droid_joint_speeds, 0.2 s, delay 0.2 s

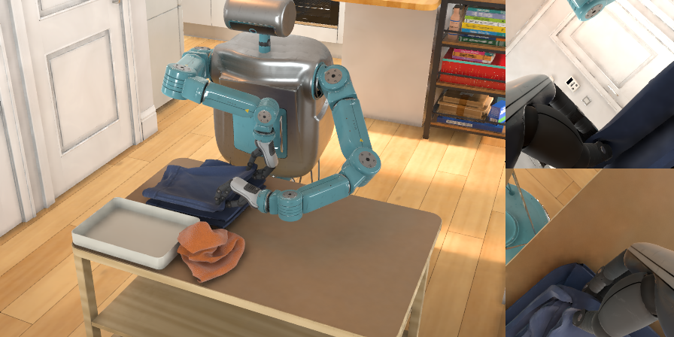R joints 112 -11 -102 95 100 -81 14, 333 57 869, -1 -68 -73, 0 73 -68, 3, tips 14 37 124, 20 55 124, 5 56 125. L joints 60 35 -54 76 142 -60 -90, 537 57 870, 0 -76 -65, 0 65 -76, 3, tips 18 -32 125, 17 -51 125, 4 -49 126. Torso joints 207. Base. Camera 1949 810 1829, -80 -37 -47, -42 91 0

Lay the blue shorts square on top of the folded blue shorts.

[0.00, -0.01, 0.00, -0.01, 0.00, 0.00, -0.01, 1.00, 0.000, 0.000, 0.000, 0.000, 0.000, 0.000, 0.000, 0.000, 0.000, 0.00, 0.00, 0.00, -0.01, 0.00, -0.01, 0.00, 1.00, 0.000, 0.000, 0.000, 0.000, 0.000, 0.000, 0.000, 0.000, 0.000, -0.001, 0.000, 0.000, 0.00]
